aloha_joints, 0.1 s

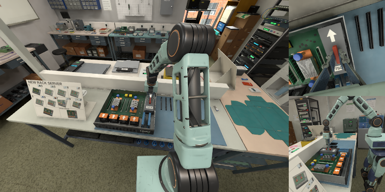R joints -2 37 9 102 -9 41 24, 527 74 84, 2 0 -100, -15 -99 0, 13. Torso joints 441. Base. Head -1 47. Camera -2 133 698, 68 -1 -73, -2 -100 0
[-0.026, 0.648, 0.162, 1.780, -0.155, 0.710, 0.423, 0.10, 0.441, 0.000, 0.000, 0.000, -0.018, 0.820]

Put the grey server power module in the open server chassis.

[-0.027, 0.683, 0.159, 1.768, -0.156, 0.703, 0.420, 0.00, 0.441, 0.000, 0.000, 0.000, -0.018, 0.820]
